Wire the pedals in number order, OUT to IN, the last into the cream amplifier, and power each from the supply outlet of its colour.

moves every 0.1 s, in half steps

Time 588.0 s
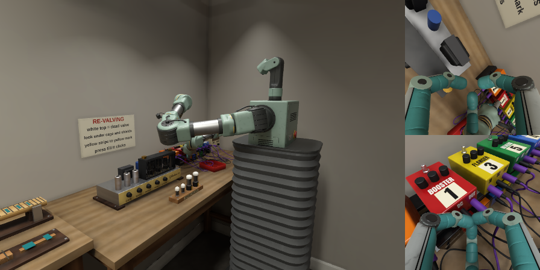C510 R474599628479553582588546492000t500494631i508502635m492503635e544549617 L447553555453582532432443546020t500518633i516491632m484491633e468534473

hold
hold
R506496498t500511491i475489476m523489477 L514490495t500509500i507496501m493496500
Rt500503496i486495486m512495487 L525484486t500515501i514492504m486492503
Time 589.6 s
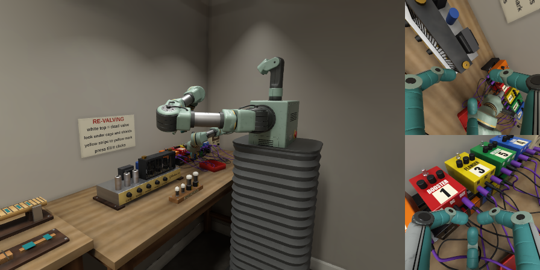C510 R481592624479553582588547492017t500484633i514508633m485509632e546547621 L464543544453582532432443546059t500538639i532481639m468481640e468518465

R564428459t500487500i512506500m489506500e474356509
R578430451t500483503i518510506m482510507e468330491
R586436448t500484506i515509507e472330473
R585446454t500491505e477354460
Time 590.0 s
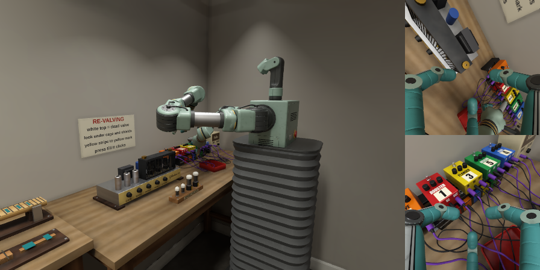C510 R491581616477553582588547494051t500467636i529517638m470517638e541521621 L464543544453582532432443546059t500538639i532481639m468481640e468518464

R571460462t500496503
R552472473
R534482485
hold
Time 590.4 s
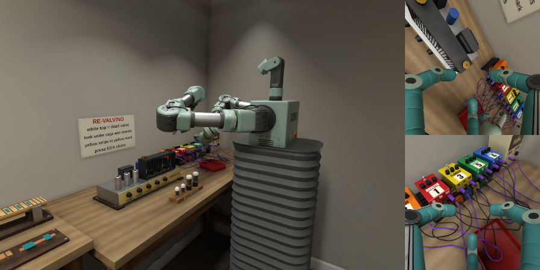C510 R501576611478553582588547493058t500464639i532519640m467519639e540507616 L464543544453582532432443546059t500538639i532481639m468481640e468518465

Rt500499500
Rt500498501
hold
hold
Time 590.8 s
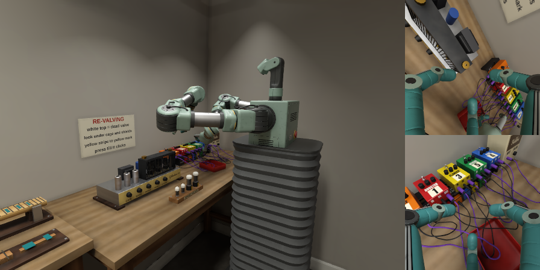C510 R501575611479553582588547492059t500462640i532519640m467519639e540506615 L464543544453582532432443546059t500538639i532481639m468481640e468518465

hold
hold
hold
R503498500
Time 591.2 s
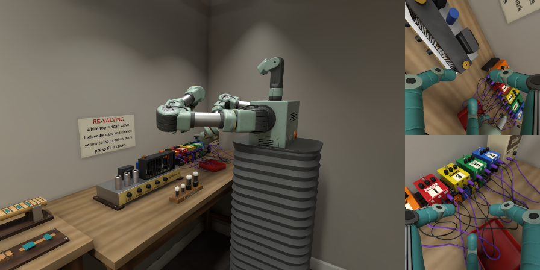C510 R501575611479553582588547492059t500462640i532519640m467519639e540506615 L464543544453582532432443546059t500538639i532481639m468481640e468518465

hold
hold
hold
hold
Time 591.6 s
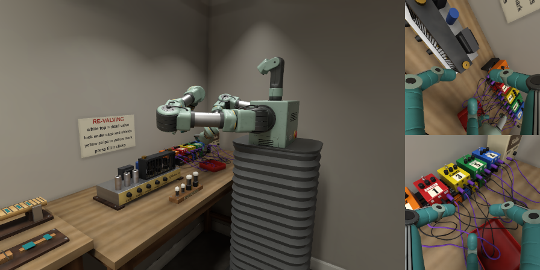C510 R501575611479553582588547492059t500462640i532519640m467519639e540506615 L464543544453582532432443546059t500538639i532481639m468481640e468518465

done
